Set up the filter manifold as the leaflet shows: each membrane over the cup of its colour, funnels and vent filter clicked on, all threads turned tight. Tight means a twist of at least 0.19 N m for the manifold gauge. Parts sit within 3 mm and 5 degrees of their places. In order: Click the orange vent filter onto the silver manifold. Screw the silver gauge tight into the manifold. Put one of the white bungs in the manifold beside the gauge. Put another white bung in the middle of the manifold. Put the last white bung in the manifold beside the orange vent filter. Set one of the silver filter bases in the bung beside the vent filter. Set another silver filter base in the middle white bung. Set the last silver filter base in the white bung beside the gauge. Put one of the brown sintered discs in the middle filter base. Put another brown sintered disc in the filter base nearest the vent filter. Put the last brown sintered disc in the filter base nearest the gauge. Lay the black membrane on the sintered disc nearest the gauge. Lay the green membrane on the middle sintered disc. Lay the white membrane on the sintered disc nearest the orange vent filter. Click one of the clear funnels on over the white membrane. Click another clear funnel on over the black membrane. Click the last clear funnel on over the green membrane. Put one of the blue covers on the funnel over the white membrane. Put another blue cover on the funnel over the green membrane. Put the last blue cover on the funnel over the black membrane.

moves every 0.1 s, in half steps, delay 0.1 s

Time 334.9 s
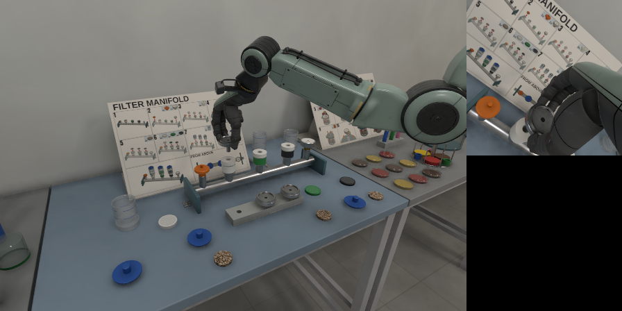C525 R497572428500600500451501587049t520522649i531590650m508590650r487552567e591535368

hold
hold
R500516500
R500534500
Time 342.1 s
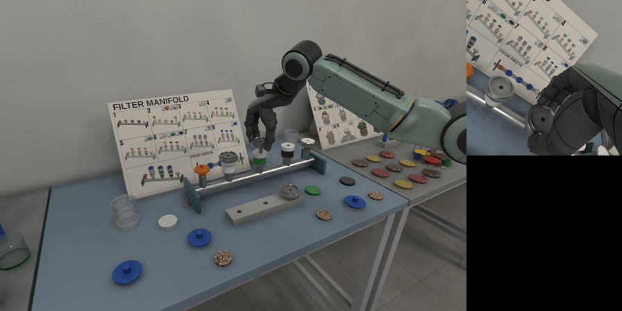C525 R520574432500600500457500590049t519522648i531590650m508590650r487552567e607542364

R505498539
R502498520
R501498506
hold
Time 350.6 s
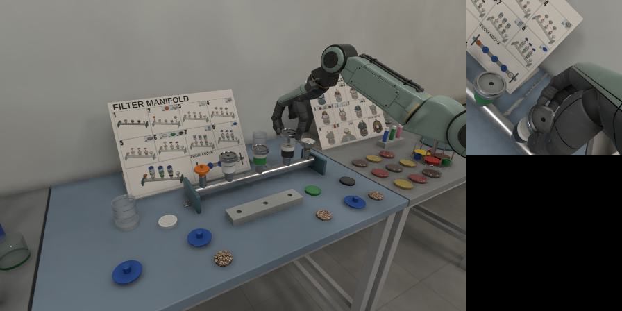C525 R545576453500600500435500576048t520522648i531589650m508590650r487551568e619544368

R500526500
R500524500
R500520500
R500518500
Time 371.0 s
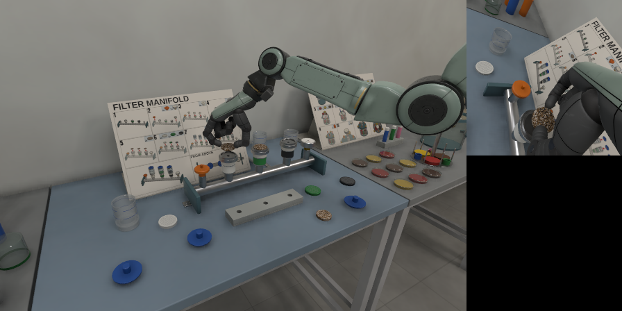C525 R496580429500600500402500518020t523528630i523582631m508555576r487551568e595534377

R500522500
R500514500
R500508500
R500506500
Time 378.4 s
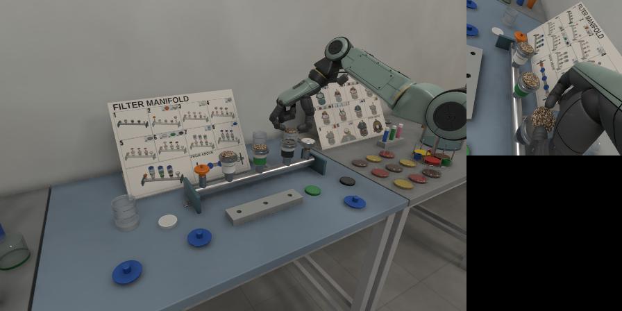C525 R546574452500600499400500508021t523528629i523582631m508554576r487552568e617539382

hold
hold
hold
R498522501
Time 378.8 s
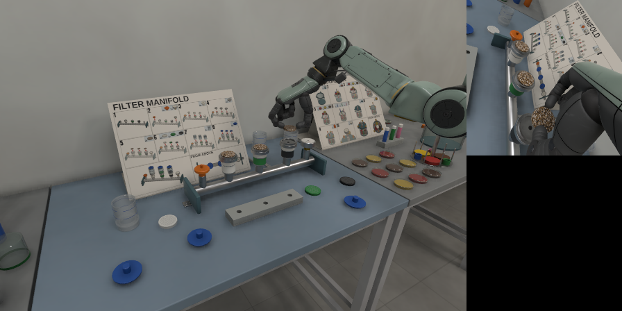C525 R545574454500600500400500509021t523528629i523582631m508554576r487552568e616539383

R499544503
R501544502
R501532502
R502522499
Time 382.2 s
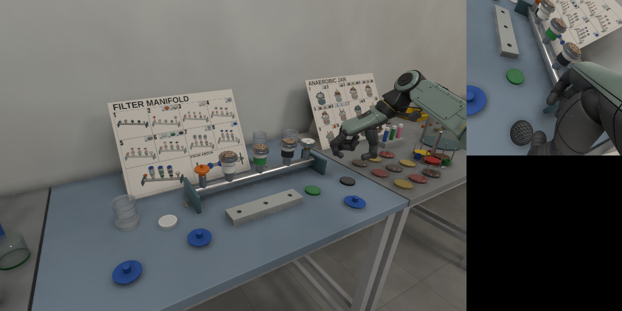C525 R595595443500600500402500521031t521521631i521591632m508552590r487549579e635547357

R500506500
R500532500
R503560501
R503574501
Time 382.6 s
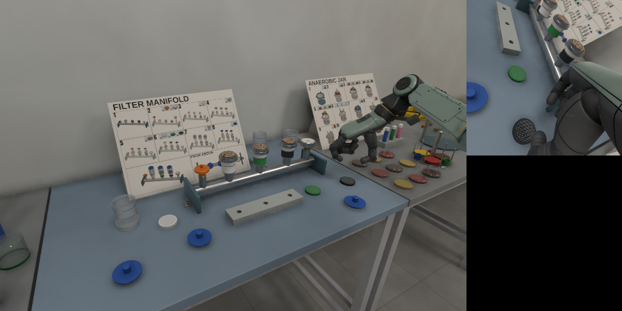C525 R595600443500600500402500521031t521521631i521591632m508552590r487549579e635547357

R500576500
R500562500
R500542500
R500520500
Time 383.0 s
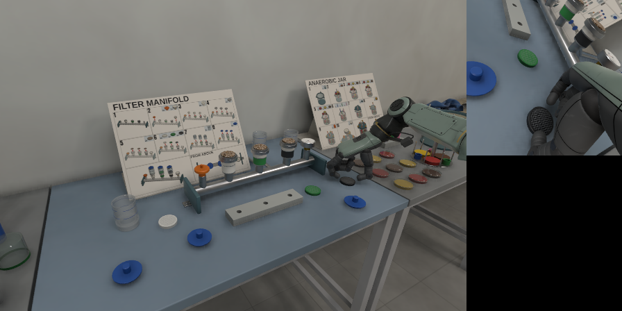C525 R595615443500600499402500521031t521521631i521591632m508552590r487549579e635547357

hold
hold
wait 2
Rt501504498i501497498
Rt501505498i501495498
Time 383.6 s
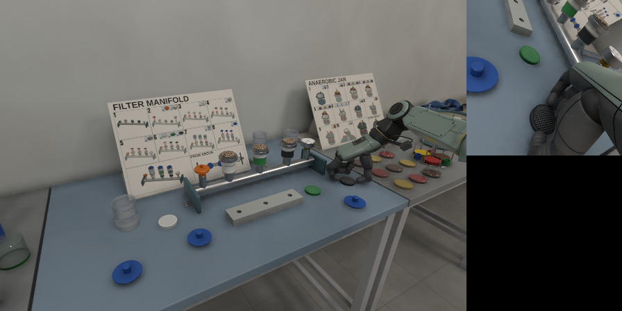C525 R595617443500600500402500521031t521521631i521591632m508552590r487549579e635547357

hold
Ri500496499
Ri500495500
Rt499500501i500496499m500500499
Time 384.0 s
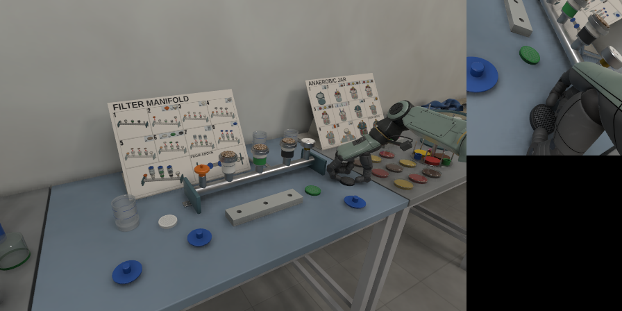C525 R595617443500600500402500521025t522525629i522586630m508552590r487549579e635547357

Rt499505500i501493498m500500496r500500497
Rt500509498i502491496
R497490499m500500496r500500496
R497474499t501513495i502488496m500500496r500500497
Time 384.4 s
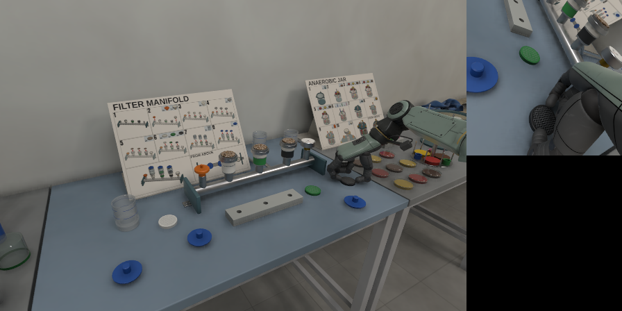C525 R595616443500600500402500521025t522524630i523585630m508552586r487549577e635547357

R492454502500502500500m500500496r500500497
R483434503500504500500m500500496r500500497
R471422506500506500500t501512496m500500496r500501497
R457418510500506500500
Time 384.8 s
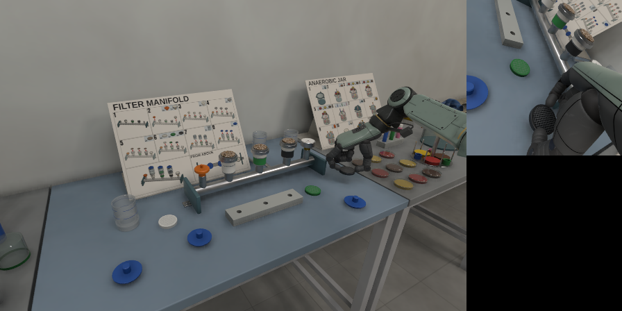C525 R593605444500600500403500523024t522525630i523586631m508552581r487549573e635547356

R443418511498508501500m500500497r500501497
R436422513498508501500
R427432514500508500500m500501498r500501497
R419442516500510500500
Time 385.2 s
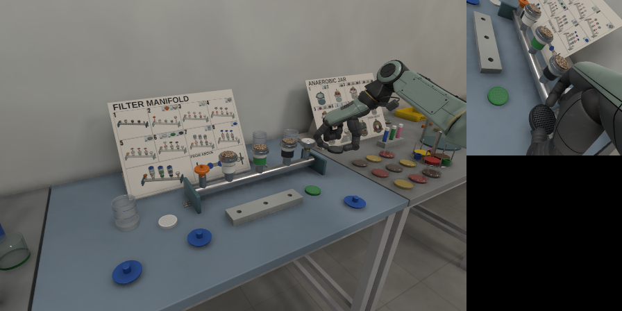C525 R580587446500600500404500529025t523525630i523585631m508552577r487550569e632547360

R411452519499512503500
R406462519499512503500
R408470518500510500500
R417474517501508502500
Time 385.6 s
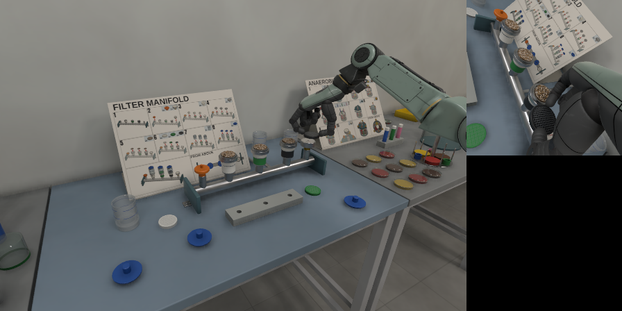C525 R560577451500600499407501537025t523525630i523585631m508553576r487551568e626545369

R431478514501508502500
R450482509501506502500
R468488505
hold
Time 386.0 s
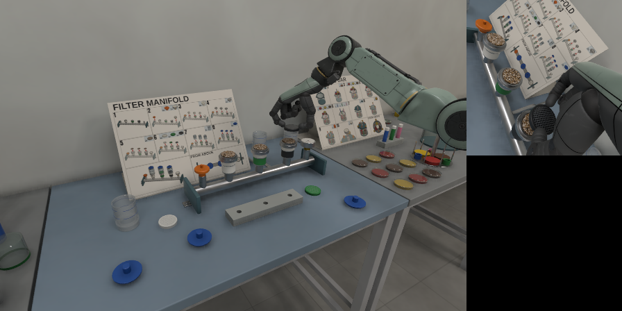C525 R546573453500600500409500542025t523525630i523585631m508553576r487551568e618542375

R498500501
hold
hold
R504522502
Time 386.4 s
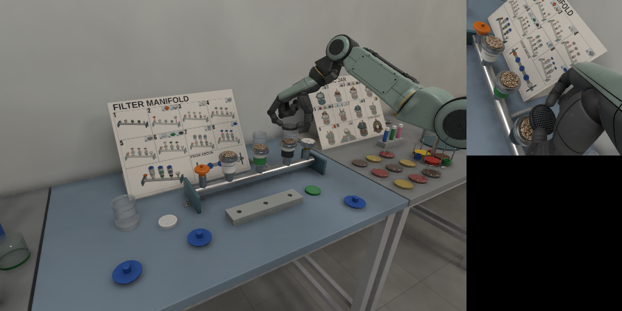C525 R545572454500600500409500542025t523525630i523585631m508553576r487551568e618542376

R505542504
R503544501
R500534500
R500524500
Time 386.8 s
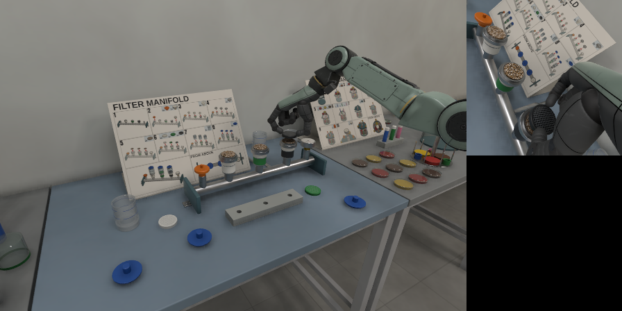C525 R546580454500600500409500542025t523525630i523585631m508553576r487551568e619542375

R500516500
R500510500
R500506500
R500504500
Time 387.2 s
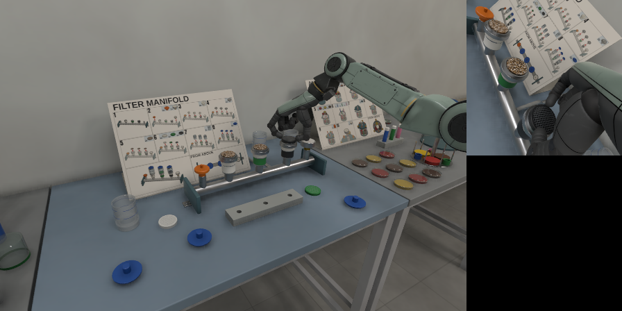C525 R546584454500600500409500542025t523525630i523585631m508553576r487551568e619542374

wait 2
Rt500506498i501494498
Rt500499500i500499500
Ri500501500
hold
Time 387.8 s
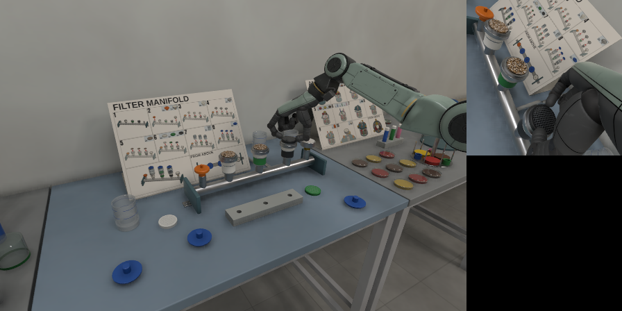C525 R546584454500600500409500542025t523525630i523585631m508553576r487551568e619542374

R500498500t500499500i500502500
R500496500t500498500i500502500
R501484497t499495503i499505502m500499503r500499502
R504474491t499497502m500499507r500499506
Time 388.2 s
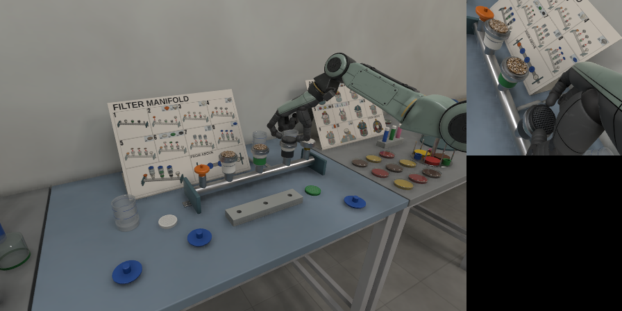C525 R546584454500600500409500542028t522523630i523587631m508553576r487551568e619542374

R517476471t499499501m500499508r500497508
R528484450m500500508r500498507
R536494436500504500500m500500506r500499506
R539508430500506500500
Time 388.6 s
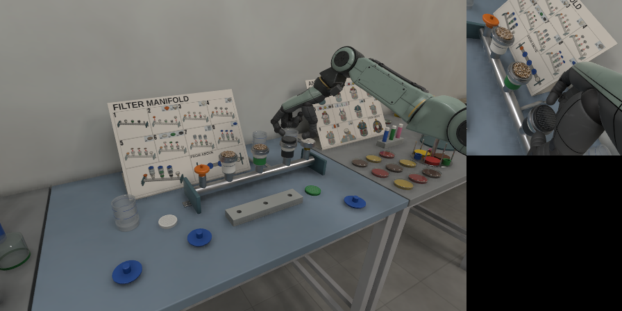C525 R548579450500600500409500542032t522520632i522591633m508552584r487548575e622544369

R540530434499508498500
R538548447499510498500m500501501
R533556461
R528556473498502501500m500500501
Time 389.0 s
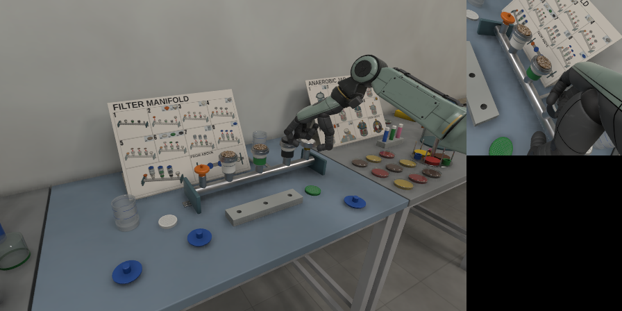C525 R558584434500600500412500548032t521521631i522591633m508552589r487548579e631547353

R522548482
R514534489
R509518495
R503506498
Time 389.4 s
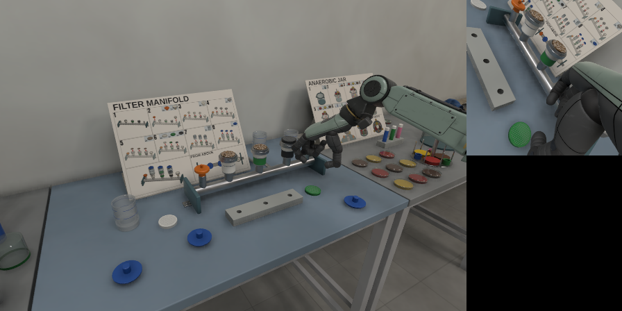C525 R562594430499600500413500548032t521521631i522591633m508552590r487548579e636548346

hold
hold
R498532501
R498564501
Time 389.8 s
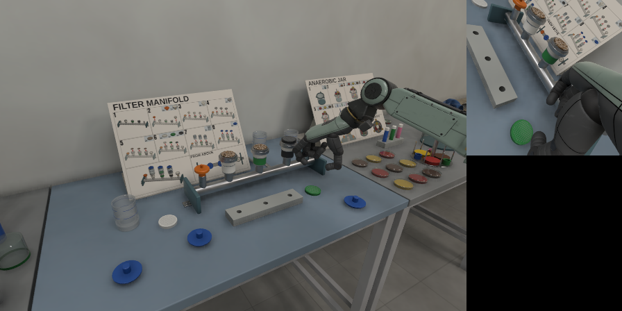C525 R563596430499600500413500548032t521521631i522591633m508552590r487548579e636548346

R499578498
R499576498
R502562499
R502542499
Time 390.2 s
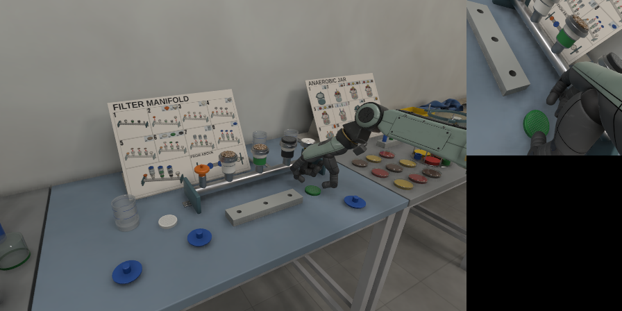C525 R562613429500600499412500548032t521521631i522591633m508552590r487548579e636548346

R500522500
hold
hold
hold
Rt500502497i500498497
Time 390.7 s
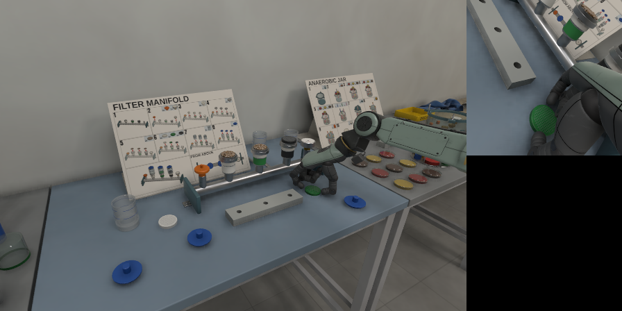C525 R563617429500600500412500548032t521521631i522591633m508552590r487548579e636548346

Rt501505497i501495497
R502498499t501505498
Ri501496500
Rt500502500i500495500
Rt499497501i499500500
Rt499502500i500497498m500500498r500500499
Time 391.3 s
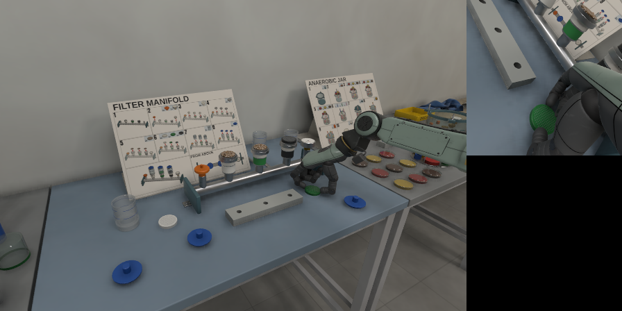C525 R563617429499600500412500548025t522525629i522586631m508552590r487548579e636548346

Rt500507499i501493497m500499496r500500497
R500498500t501512497i502489497r500500496
R497484499m500500496
R491468496m500500496r500500497
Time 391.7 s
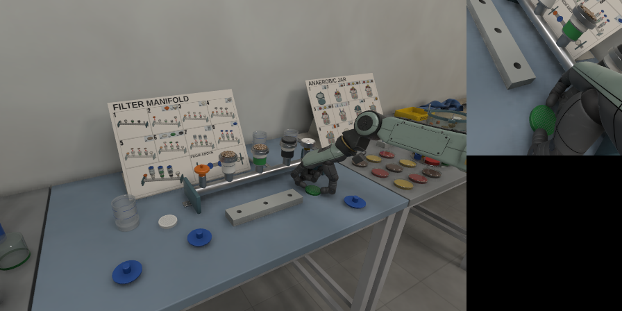C525 R563616429500600500412500548024t522525630i523585630m508551586r487548576e636548346

R480452494t501511496i501488496m500500496r500500497
R469440488m500500496r500500497
R458430488500502500500m500500496r500501497
R450426491m500500496r500501497
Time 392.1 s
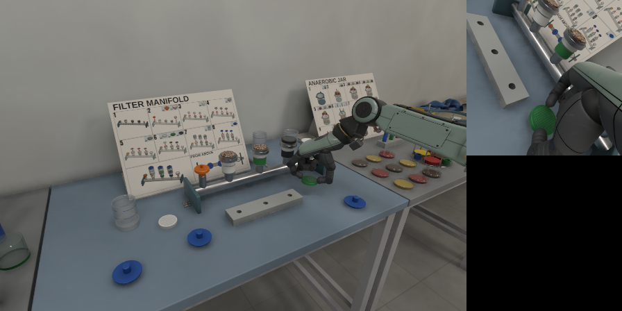C525 R559606428499600500413500548024t522525630i522585631m508552582r487548573e636548346

R444426496
R442428505m500501498r500501497
R438432514499498498500
R434436522499496498500
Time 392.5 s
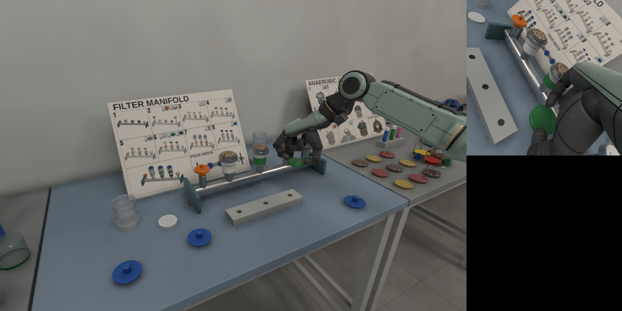C525 R547590427500600500413500549024t522525630i522585631m508552578r487549569e631547352

R432444530498496501500m500502499r499502499
R432452539498496501500
R438460540500498500500
R442468540501502502500
